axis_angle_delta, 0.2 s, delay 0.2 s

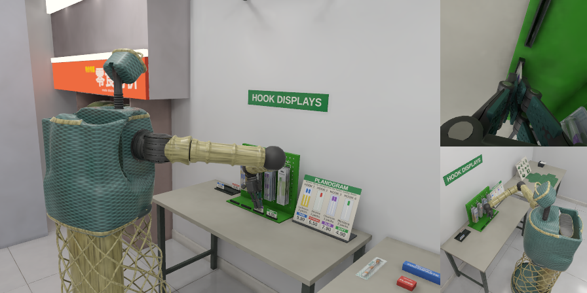R 667 -468 54, -9 -33 -94, 96 -29 1, 2. Base. Camera -1028 -1177 798, 85 49 -21, 50 -86 2

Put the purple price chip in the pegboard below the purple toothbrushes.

position: 0.0 0.0 -0.1; rotation: 0.85 -0.47 0.22 0.1; gripper: 2.0
base: 0.0 0.0 0.0
